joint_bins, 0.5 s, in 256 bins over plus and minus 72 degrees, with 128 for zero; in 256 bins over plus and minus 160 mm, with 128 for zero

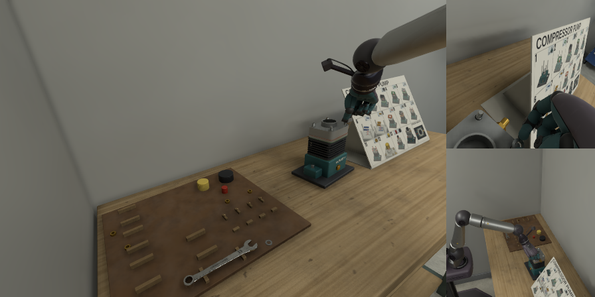R joints 30 22 15 87 -41 46 79, 590 -230 183, 19 7 -98, 34 -94 0, 3, tips 17 33 106, 18 58 108, 7 44 65, -10 42 57, -21 41 52. Torso joints 595. Base. Camera 183 429 417, 82 -42 -40, -48 -87 -9

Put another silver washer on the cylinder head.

128 128 128 128 128 128 129 0 128 128 128 128 128 128 128 128 128 128 128 128 128 128 128 128 128 128 128
